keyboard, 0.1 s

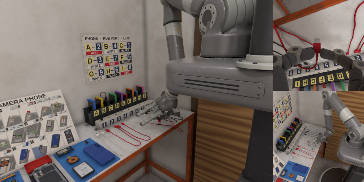R 109 419 882, -33 87 36, -89 -15 -43, 9, tips 0 -20 157, 30 124 158, 0 13 159, -30 127 155. Base. Camera 1267, -1 27 96, 100 4 0

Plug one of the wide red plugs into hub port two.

> d2 f1 i1 q3 l1 x9
